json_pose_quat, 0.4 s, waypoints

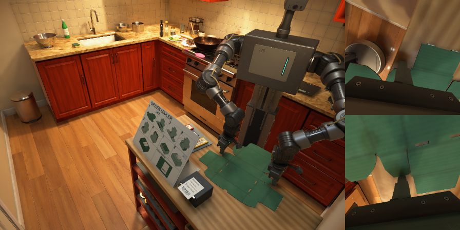R 442 -60 13, -2 -11 -99, 99 -12 0, 0. L 483 256 13, 1 11 -99, 99 -12 0, 0. Base. Camera 1359 214 924, -66 -47 -58, -59 81 3
{"right": {"position": [0.442, -0.060, 0.013], "rotation": [0.036, 0.749, 0.660, -0.044], "gripper": 0.000}, "left": {"position": [0.483, 0.256, 0.013], "rotation": [0.036, -0.747, -0.662, -0.040], "gripper": 0.000}, "base": [0.000, 0.000, 0.000]}

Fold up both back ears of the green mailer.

{"right": {"position": [0.443, -0.055, 0.014], "rotation": [0.034, 0.749, 0.660, -0.043], "gripper": 0.001}, "left": {"position": [0.482, 0.250, 0.013], "rotation": [0.033, -0.748, -0.662, -0.038]}}
